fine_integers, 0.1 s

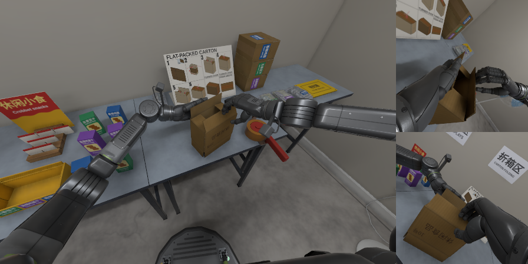R 483 -172 1004, 37 30 -88, 69 54 48, 30, tips 15 24 124, 21 69 125, 4 68 124, -12 71 122, -28 73 109. L 501 -95 990, -54 -83 -12, -83 51 23, 30, tips 53 -104 74, 26 -144 96, 4 -155 101, -18 -145 97, -39 -123 85. Base. Head -6 46. Camera 94 -10 1373, 66 -7 -75, -11 -99 0
48327,-17155,100445,12492,25690,6545,3007,1509,2351,12433,2059,6911,12505,405,6805,12424,-1245,7053,12162,-2771,7267,10918,50076,-9492,99006,9952,-14108,5667,2979,5346,-10447,7373,2620,-14387,9566,423,-15464,10083,-1804,-14507,9703,-3939,-12261,8523,0,0,0,-1059,8014

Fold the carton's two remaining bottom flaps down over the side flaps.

49791,-16609,99011,12523,25723,6490,3165,1502,2406,12394,2062,6985,12524,403,7132,12575,-1248,7177,12167,-2764,7253,10917,49932,-9637,99003,9898,-14154,5621,2947,5445,-10390,7430,2720,-14387,9666,423,-15507,9990,-1795,-14488,9726,-3937,-12254,8531,-3,-24,1,-1064,8014
